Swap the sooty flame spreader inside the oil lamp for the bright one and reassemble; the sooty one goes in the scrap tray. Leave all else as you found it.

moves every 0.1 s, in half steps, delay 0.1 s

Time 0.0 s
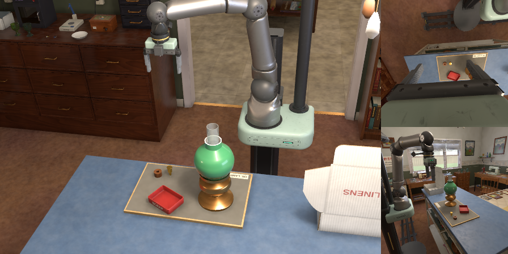C535 R459703630500600500597500476110e547652652

hold
R506502493498500500500
R512504482496500501500
R524510462491500502500
R539516438487500504500
R550520422485500505500
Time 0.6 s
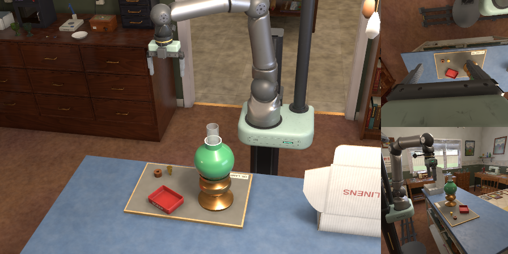C535 R464705622498600494597500476110e550651656

R556520413483500505470
R559522412481500504500
R559522410479500504500
R559522410479500504500
R559522410481500504500
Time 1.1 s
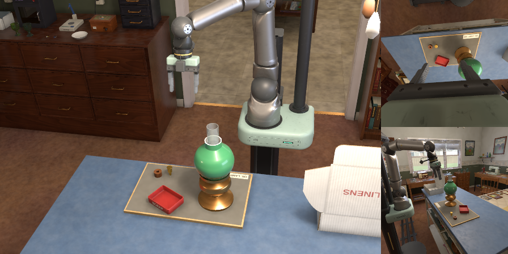C535 R479711600494597478597500476080e556650664

R559522412481500504500
R559522412478500506500
R557520411478500506500
R556520413481500504500
R550518424483500503500
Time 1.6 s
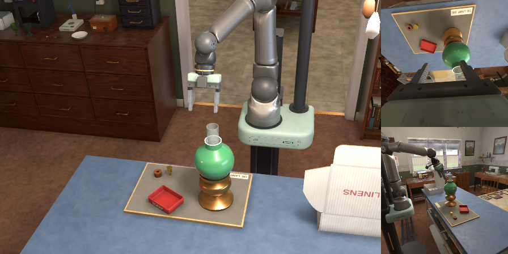C535 R495717575490591460597501476080e558650668

R540514441487500504500
R527508458491500502500
R515506475494500501500
R506502489
hold
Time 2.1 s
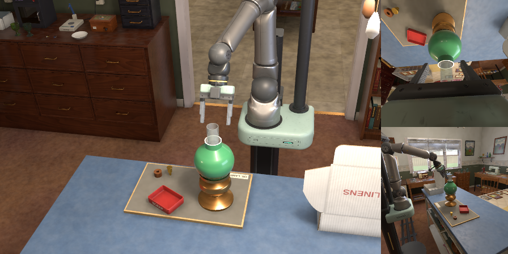C535 R504720563488587452597500476080e558650666

hold
R498500500
hold
R500500500
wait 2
R500502498
R497506493
R495512483
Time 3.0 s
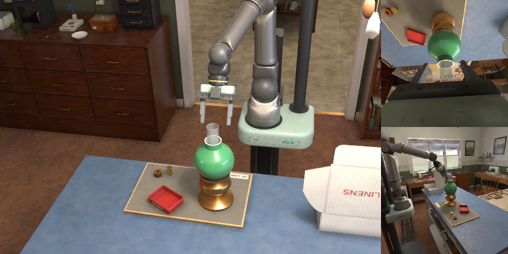C535 R504720562488587452597500476080e558650666

R492520468
R490530457
R490532459
R493528466
R493524472
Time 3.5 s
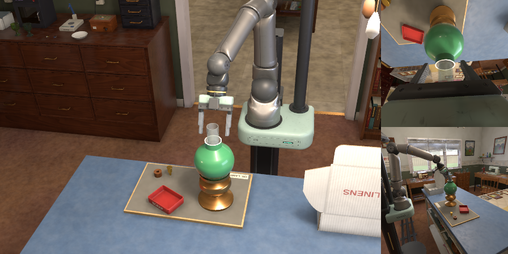C535 R502727553488587452597500476080e555651653

R496522479
R496518487
R497510493
R499506496
hold
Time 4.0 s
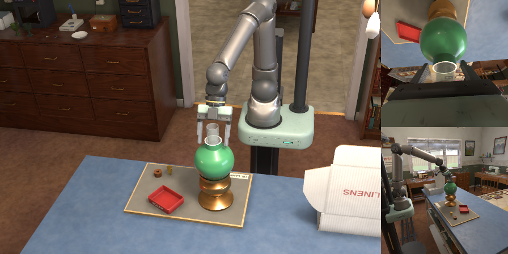C535 R501731548488587452597500476080e554651649

hold
hold
R500500502500500500470
hold
R500500500
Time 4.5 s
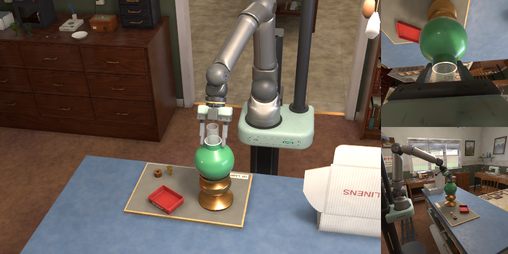C535 R501732548488587452597500476057e554651649

hold
R500492500
R500480500
R500458500498500500490
R500438500
R502426500
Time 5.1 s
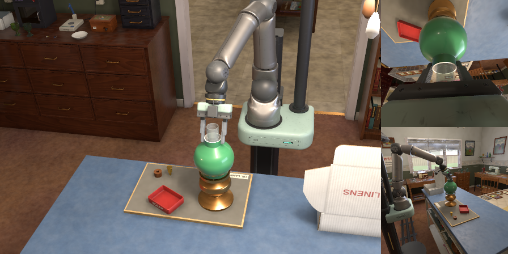C535 R501727548488587451597500476057e555651650

R502420500500500502500
R500416500
R500406500
R500398500
R500394500
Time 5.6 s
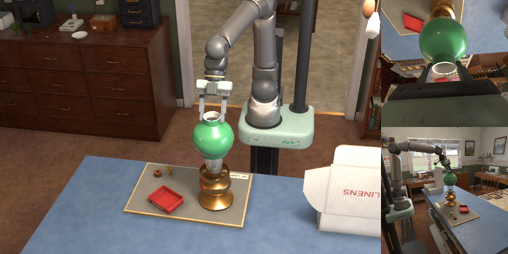C535 R501701549487587452597500475057e556651654

R505396497
R511400496
R530416492
R556440485
R578468479
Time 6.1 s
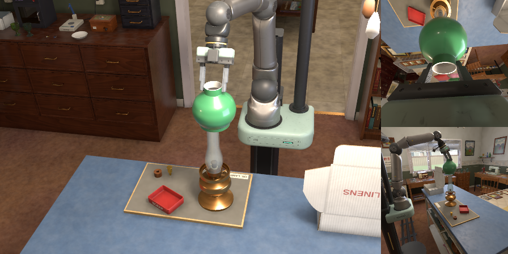C535 R504677548487587452597500475057e555651652

R590496477
R586528477
R571558482
R551580488
R536594493
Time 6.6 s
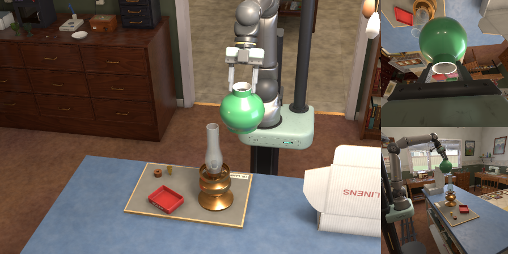C535 R527682542487586451597501475057e559650656

R526600493
R522602494
R523602496
R525600497
R524600495
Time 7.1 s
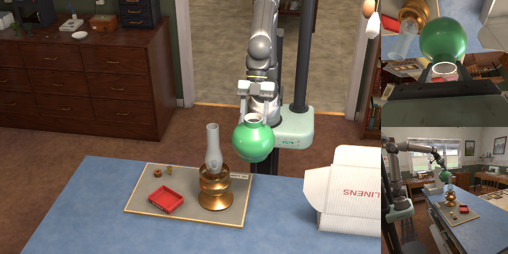C535 R534708540487586451597500475057e559650657

R522602494
R523600496
R523600496
R524600495
R522602494
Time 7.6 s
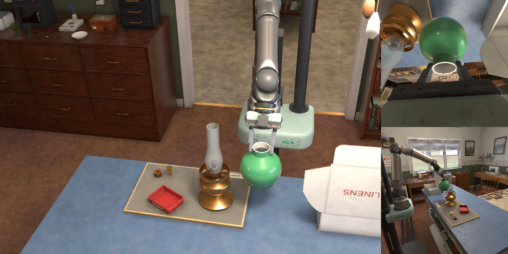C535 R541740538487586451597500476057e559651647

R519596498
R513586498
R506568499
R502546500
R500528502
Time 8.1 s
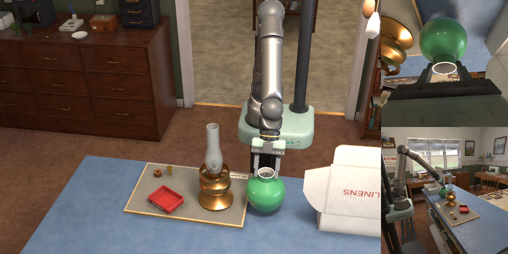C535 R545762537487586451597500476057e560654635

R500518502
R500512500
hold
hold
R500498500
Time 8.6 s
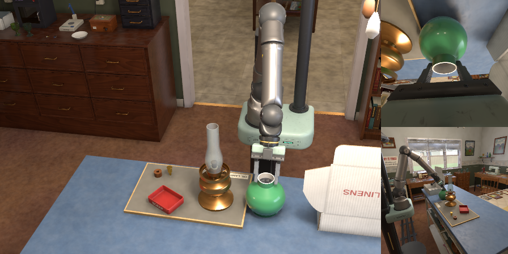C535 R545767537487586451597500476057e560655632

hold
hold
hold
R500500500500500500523
hold
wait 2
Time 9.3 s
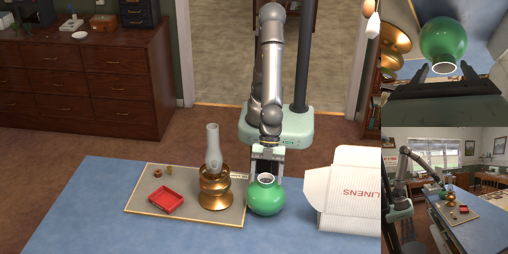C535 R545767537487586451597500476080e560655632

R500496500
R500488502
R499470504
R494446507502500498500
R487428514504500499500
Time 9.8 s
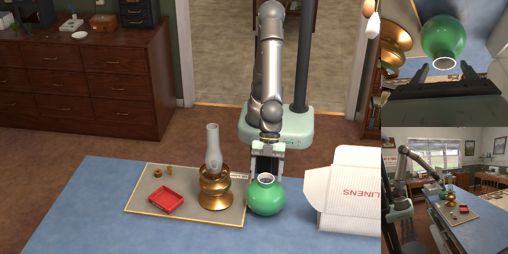C535 R544762538488587452597500476080e560654634

R479418524509500498500
R473414533513500496482
R468414536515500497500
R468414536513500496500
R468414536513500496500
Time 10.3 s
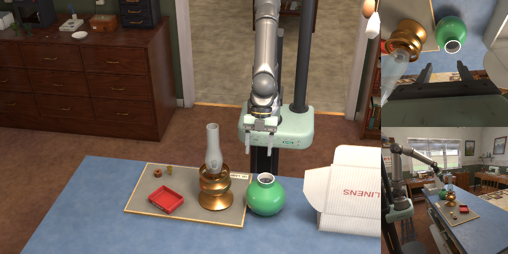C535 R537736546490592461597500476062e559651652

R466416538515500497500
R458420534517500495500
R447424528517500495500
R435434520517500497500
R424448513515500497500
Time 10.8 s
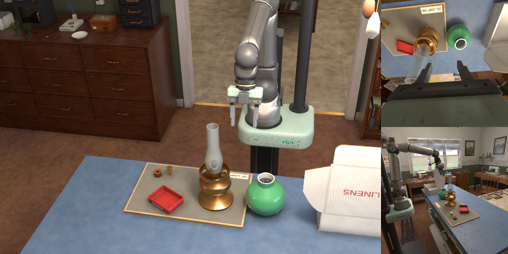C535 R523714555494597475597500476062e558650654

R416464503515500497500
R417478496513500496500
R434492493509502498500
R454498495506502499500
R472500496
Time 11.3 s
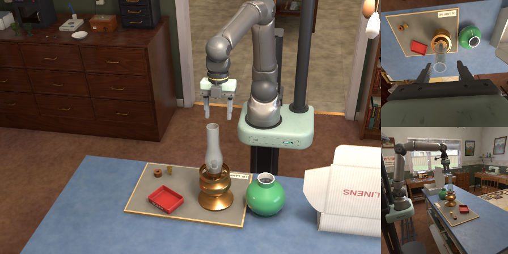C535 R504709555496599486597500475062e552653641

R485500495
R494500499
R498500500
hold
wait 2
R499508494
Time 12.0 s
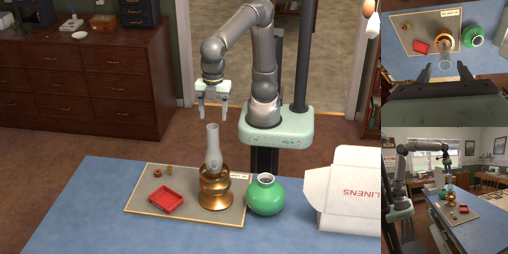C535 R502709554496599486597500475062e551653640

R496520487
R496534481
R494540478
R495540485
R498536491
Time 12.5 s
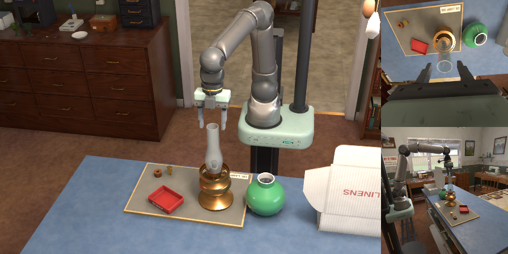C535 R501716550496599486597500475062e550654636

R501526496
R500516498
R500508500
hold
hold
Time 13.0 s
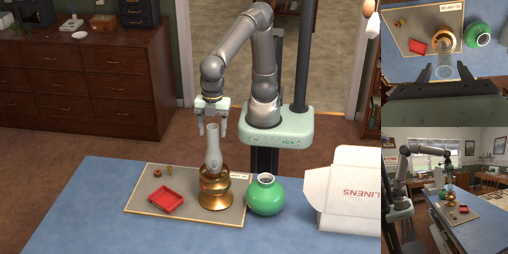C535 R501722549496599486597500475062e550655635

hold
R500500500500498500470
hold
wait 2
R500494500
R500482500
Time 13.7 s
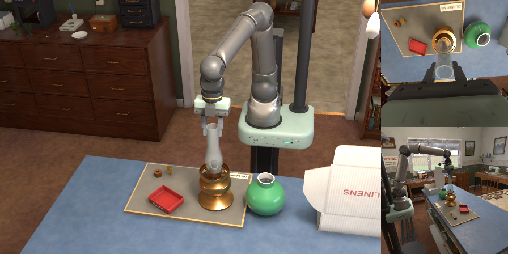C535 R501722549496599486597500476040e550655635

R500466502500502500490
R500452502
R503436505500500500500
R511430508
R527440518
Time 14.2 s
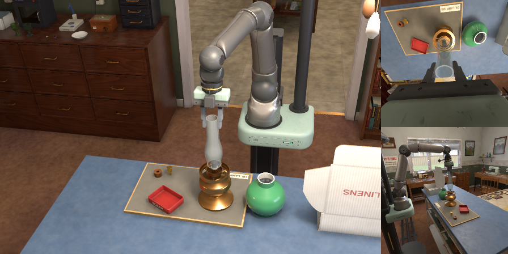C535 R501709550496599486597500475040e550654636

R550462535
R564492546
R568522548
R557552542
R541578531
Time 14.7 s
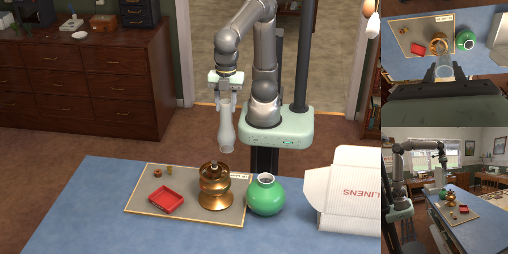C535 R516707560496599486597500476040e557651652

R527594518
R520600512
R516602513
R514604513
R513598509
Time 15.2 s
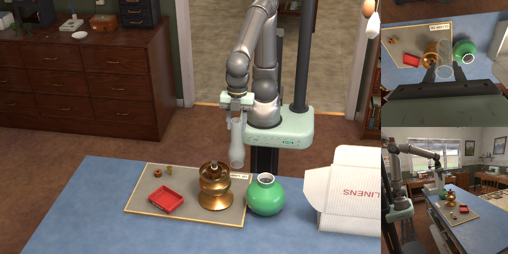C535 R522731565496599486597500476040e557650654

R509586506
R504568503
R502546502
R500530500
R500520500
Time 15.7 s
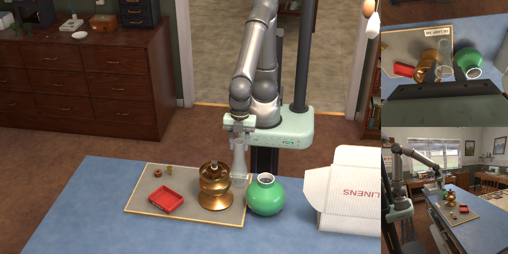C535 R524753566496599486597500476040e556651648

R500512500
hold
hold
hold
R500500500
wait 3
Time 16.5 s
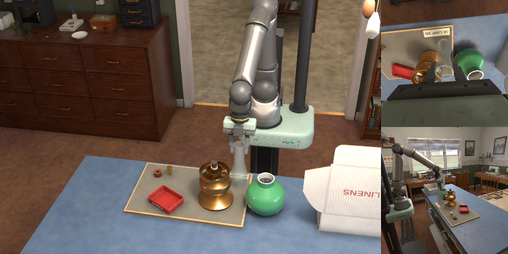C535 R524755566496599486597500476040e556651647

R500500500500500500522
hold
hold
hold
R500496500
R500484500
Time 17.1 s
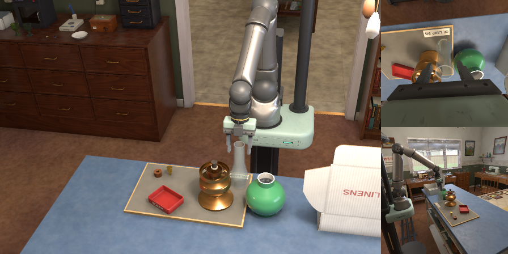C535 R524755566496599486597500476062e556651647

R500470500
R500458502502500498500
R498454500506500499500
R496462499513500496500
R489474496515500495500
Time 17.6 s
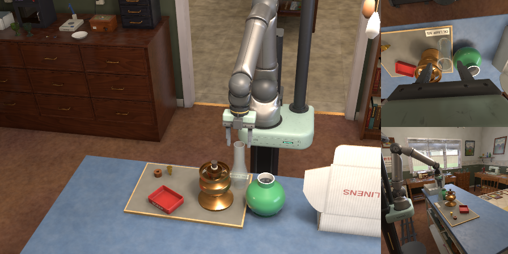C535 R524746567497599488597500476062e557651650

R470488486511500498500
R452498474506500499480
R433506460504500499500
R424508452504500499500
R433506460504500499500
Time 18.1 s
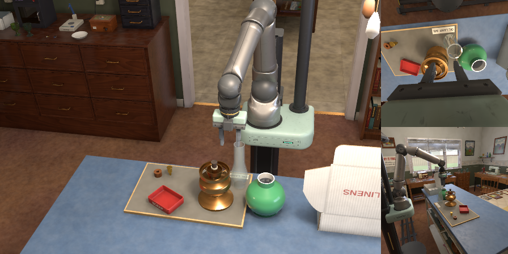C535 R512744559499600498597500476042e551655634

R451504472
R471504482
R484502489500500500500
hold
hold
